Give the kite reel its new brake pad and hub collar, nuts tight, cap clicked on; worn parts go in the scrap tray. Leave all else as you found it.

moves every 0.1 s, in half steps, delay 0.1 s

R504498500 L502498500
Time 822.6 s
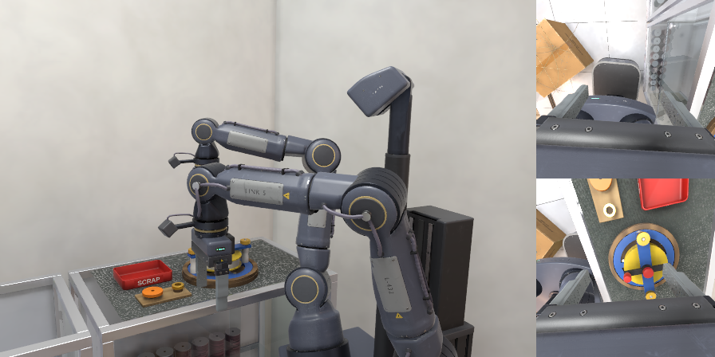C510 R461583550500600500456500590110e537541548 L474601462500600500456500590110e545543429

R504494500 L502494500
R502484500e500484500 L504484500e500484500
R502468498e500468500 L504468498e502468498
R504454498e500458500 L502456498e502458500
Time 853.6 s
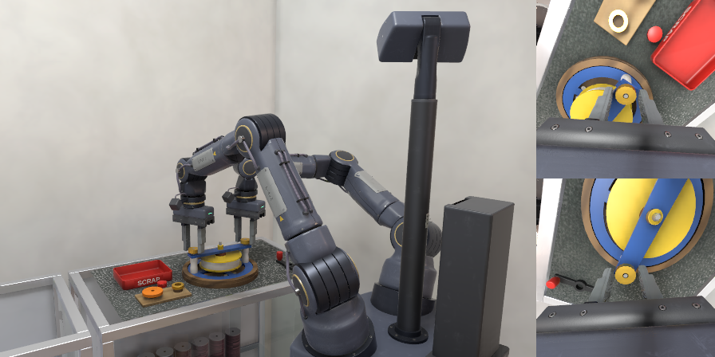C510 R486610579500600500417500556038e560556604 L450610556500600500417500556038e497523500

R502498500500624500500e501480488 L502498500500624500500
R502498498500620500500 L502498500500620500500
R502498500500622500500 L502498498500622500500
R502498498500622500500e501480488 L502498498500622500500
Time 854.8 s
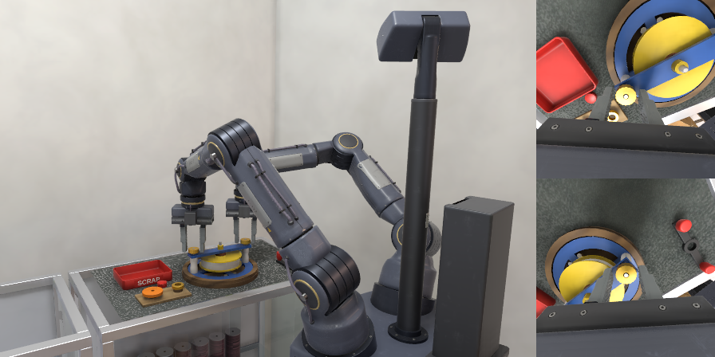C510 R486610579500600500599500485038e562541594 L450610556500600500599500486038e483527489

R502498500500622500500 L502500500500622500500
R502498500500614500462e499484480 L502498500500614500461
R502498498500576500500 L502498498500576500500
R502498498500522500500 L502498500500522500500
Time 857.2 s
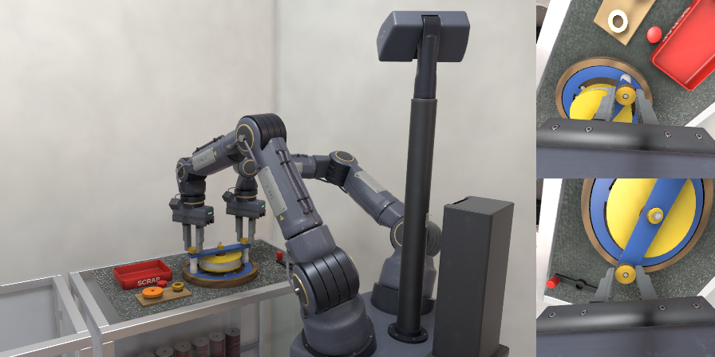C510 R486610579500600500407500537029e560557605 L450610557500600500407500536028e499522501

R502498498500424500509 L502498498500424500509
R502498498500470500500 L502498500500470500500
hold
hold
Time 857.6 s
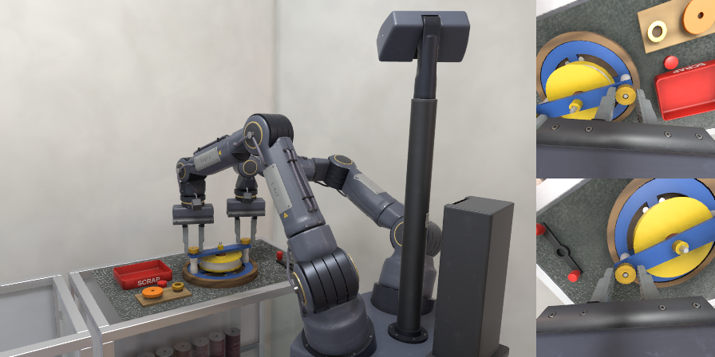C510 R486610579500600500402500481038e559559606 L450610556500600500402500480030e502522505

hold
hold
R502500498
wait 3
R502498500500550500500e500498498 L502498498500550500500
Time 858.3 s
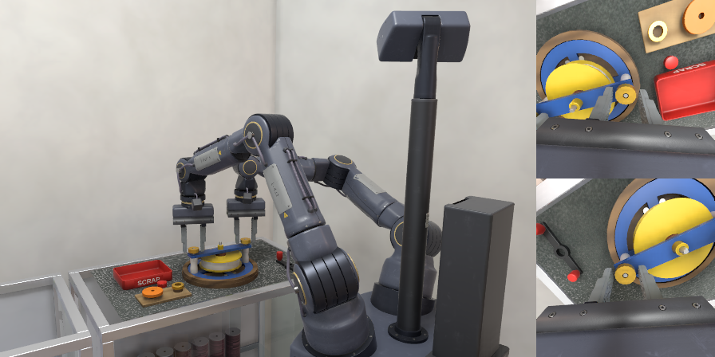C510 R486610579500600500402500481038e559560606 L450610557500600500402500480037e502523505

R502498500500600500500 L502498498500600500500
R502498498500622500500e503480492 L502498498500622500500
R502498498500622500500 L502500498500624500500
R502498498500620500500e501482492 L502500498500620500500
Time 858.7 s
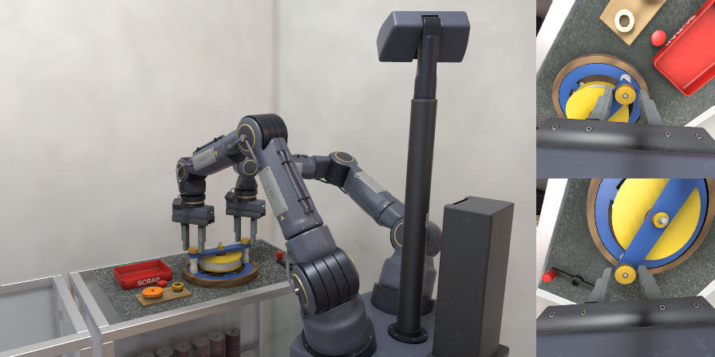C510 R486610579500600500412500547038e560557605 L450610556500600500412500547037e499523501

R502498500500622500500 L502498498500622500500
R502498498500622500500e501480488 L502498500500622500500
R502498498500624500500 L502498500500622500500
R502498500500624500500e501480486 L502498498500624500500
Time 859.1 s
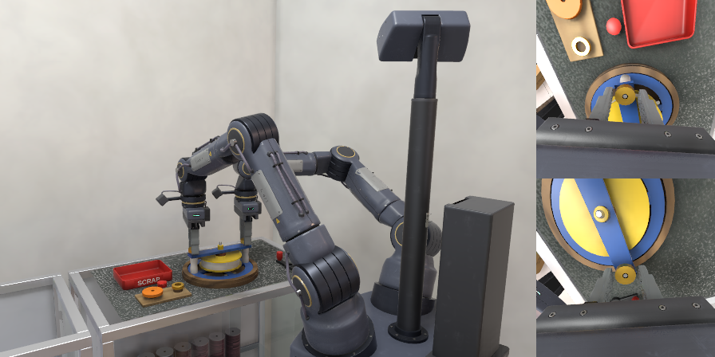C510 R486610579500600500481500598038e561552603 L450610557500600500481500598037e494523497

R502498500500622500500 L502498498500622500500
R502498498500620500500 L502500500500620500500
R502498500500622500500e501480484 L502498500500622500500
R502498500500624500500 L502498498500624500500
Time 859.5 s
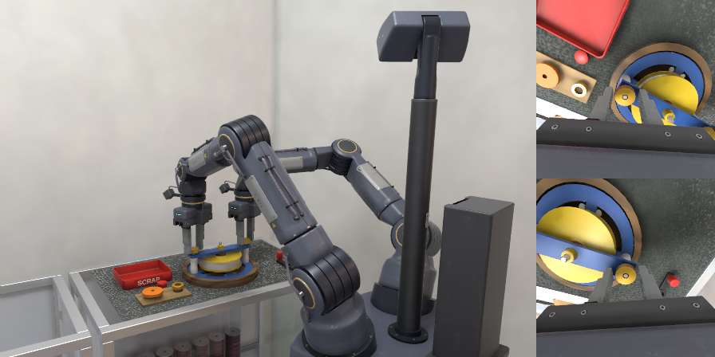C510 R486610579500600500565499576038e561547599 L450610557499600500565500576037e489525493

R502500500500622500500e501482486 L502498498500622500500
R502498498500622500500 L502500500500622500500
R504500498500624500500 L504500500500624500500
R502498498500624502500e501482480 L502500500500622500500
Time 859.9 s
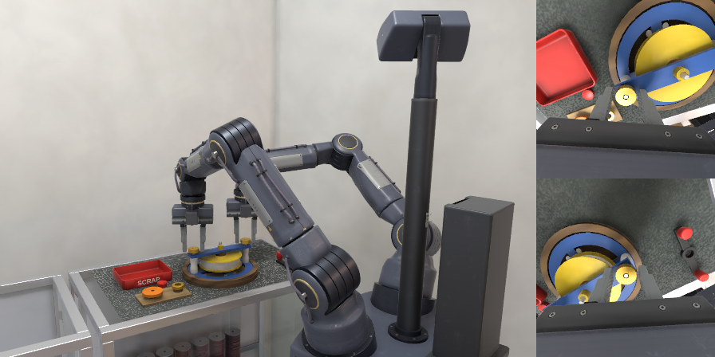C510 R486610579501600500600499497038e562542595 L450610557500600500600500497037e485526490

R502498500500622502500 L502498498500622500500
R502498500500620500500 L502498498500622500500
R502498500500614500462e497482480 L502498500500614500462
R502498498500574500500 L502498500500572500500
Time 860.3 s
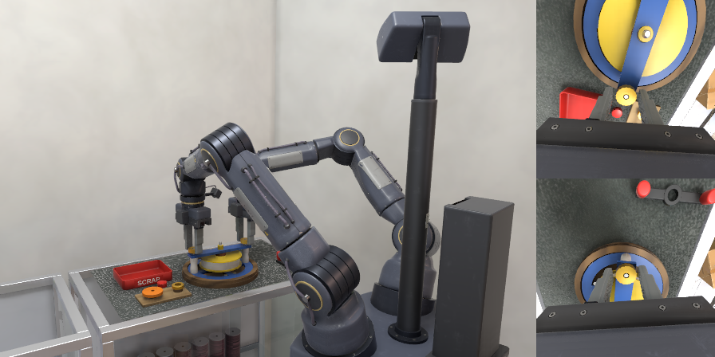C510 R486610579500600500560500420038e562537590 L450610556500600500560500420037e481529487

R504500500500520500500 L502498500502520500500
R504500500500456500500 L504498498500456502500e502500500
R504498500500406500500 L504498498500406502500
R502498500500380500500e498524524 L502498500500380500500
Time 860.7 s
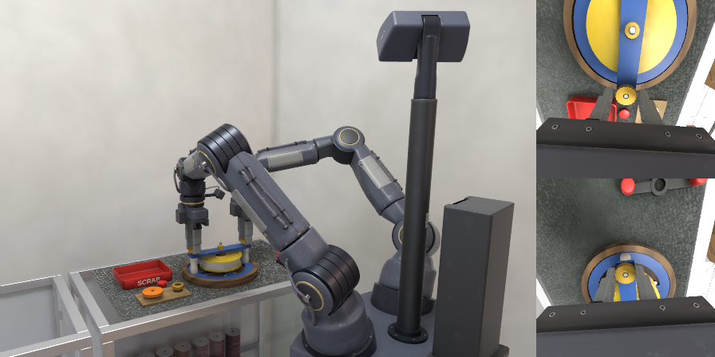C510 R486610579500600500561499421029e562536590 L450610556500600500562500421037e479530486

R502498500500378500500 L502498500500380500500
R502498500500378500500e498526524 L502498500500380500500
R502498500500378500500 L502498500500378500500
R502498500500378500500 L502498500500378500500
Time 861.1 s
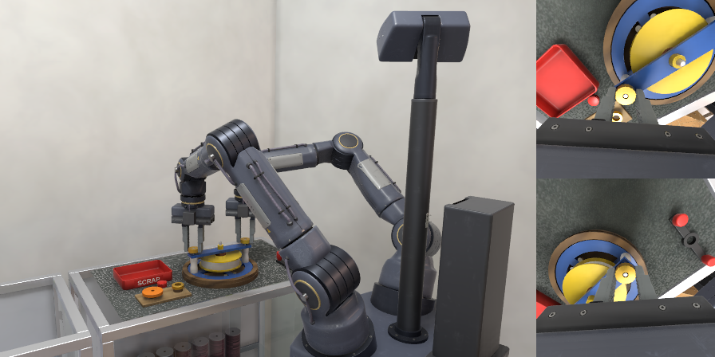C510 R486610579501600500600499498028e562541594 L450610556500600500600500498028e483527489

R502498498500378500500e497526520 L502498500500378500500
R502498498500376500500 L502498500500376500500
R502498498500378500500e495528520 L502498500500378500500
R502498498500378500500 L504498498500378500500
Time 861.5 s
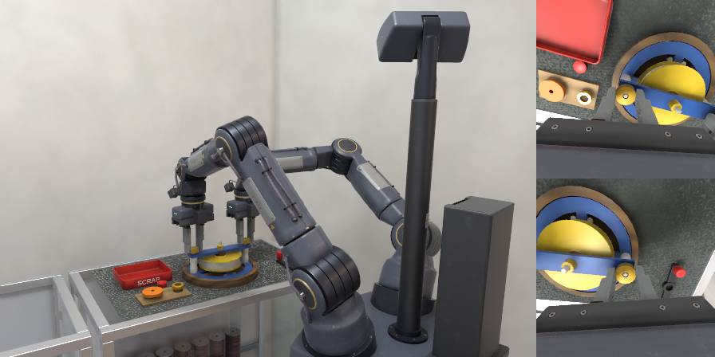C510 R486610579500600500564499577028e561546598 L450610557500600500564500577028e488525492

R502498498500376500500 L504498498500378500500
R502498498500378500500e495528516 L504498498500378500500
R502498498500380500500 L502498500500380500500
R502498498500376500500 L502498500500376500500
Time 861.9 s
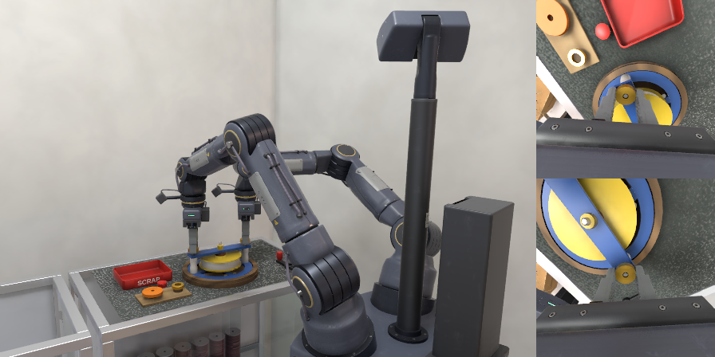C510 R486610579500600500480500598028e561551602 L450610556500600500480500598028e492524496

R502498498500378500500e493528513 L502498500500378500500
R502498496500378500500 L502498498500378500500
R502498496500376500500 L502498498500376500500
R502498496500378500500e493526509 L502498498500378500500
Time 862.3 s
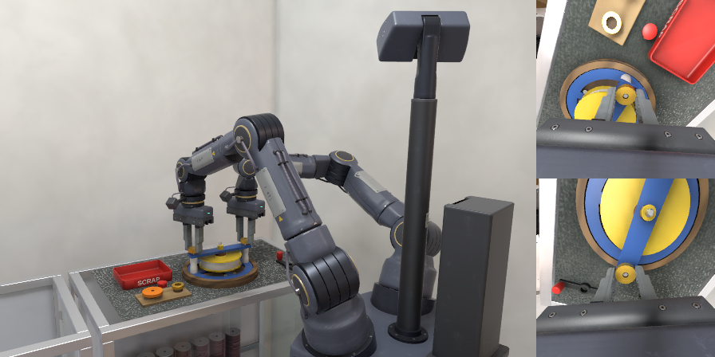C510 R486610579500600500411500546028e560556605 L450610557500600500411500546028e497523500

R502498498500384500510 L504498498500384500510
R502498498500424500500 L502498498500424500500
R502498498500472500500 L502498500500472500500
hold
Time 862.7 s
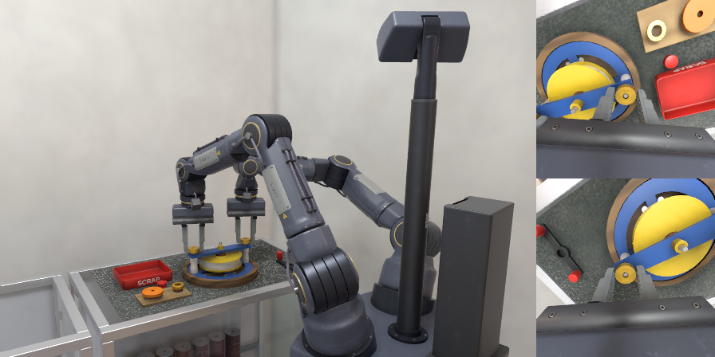C510 R486610579500600500402500482038e559560606 L450610556500600500402500481038e501523504

hold
R502500498500500500500
hold
hold
L502498498
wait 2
R502498500500550500500e500496498 L502498498500550500500
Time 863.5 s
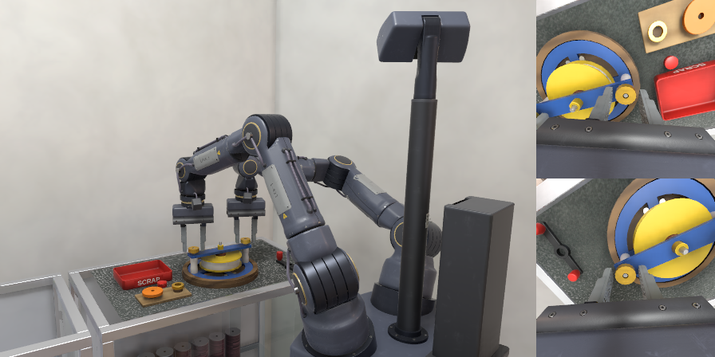C510 R486610579500600500402500481038e559560606 L450610557500600500402500481038e501523504

R502498500500600500500 L502498498500600500500
R500498498500620500500e503482492 L502498498500620500500
R502498498500622500500 L502500498500620500500
R502498500500624500500e503480492 L502500500500622500500
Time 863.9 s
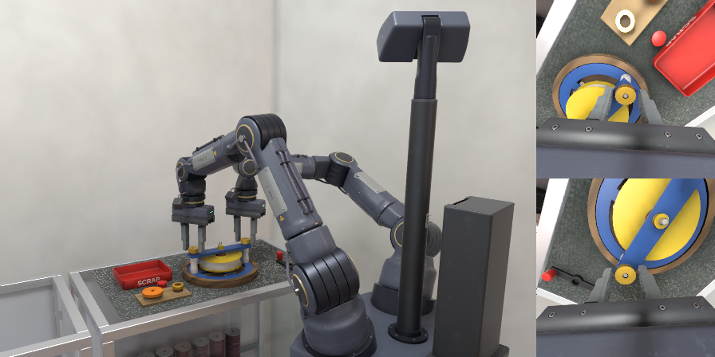C510 R486610579500600500411500546038e559557605 L450610556500600499411500546038e498523501

R502498500500624500500 L502498498500624500500
R502500498500622500500e501480488 L502498498500622500500
R502500498500624500500 L502498498500624500500
R502498498500620500500e503480488 L502498500500622500500
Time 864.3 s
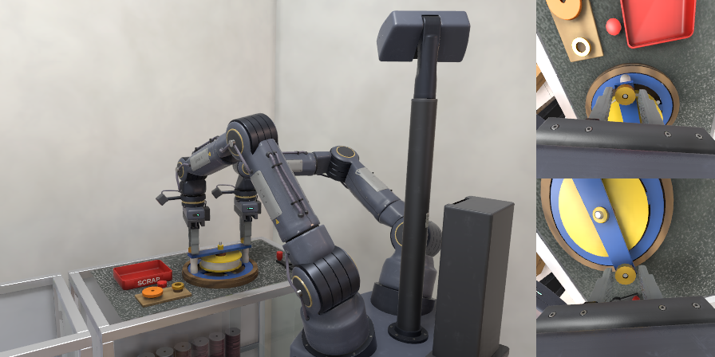C510 R486610579500600500482500598038e560552602 L450610556500600499482501598038e493523497

R502496500500622500500 L502498500500622500500
R502498500500622500500e501480486 L502500498500620500500
R502498500500622500500 L502500498500622500500
R502498498500622500500 L502498498500624500500
